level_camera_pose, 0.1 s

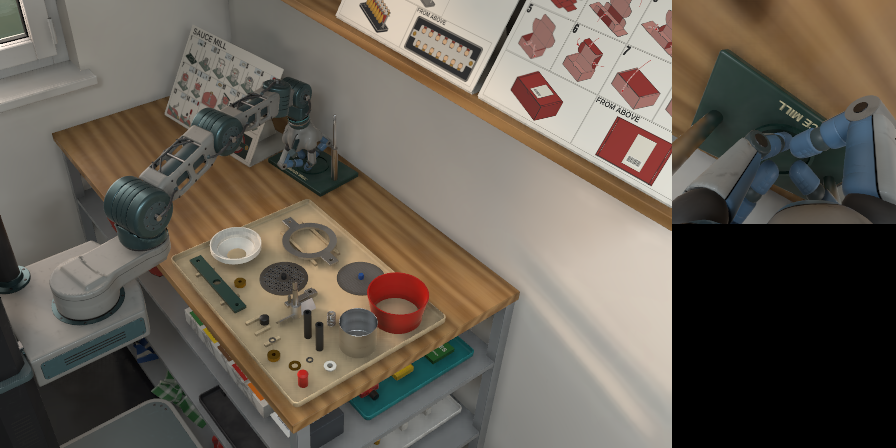R -74 1230 1789, 11 98 14, -55 -5 83, 0, tips 0 2 156, 21 0 124, 0 21 124, -21 0 125. Base. Camera 1263, 0 63 78, 100 -1 0
R481807697511598514445495583000t500500500i500500500m500500500r500500500 B500500500

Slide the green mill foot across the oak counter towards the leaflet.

R479809695508599510445496583001t500499501m500499500
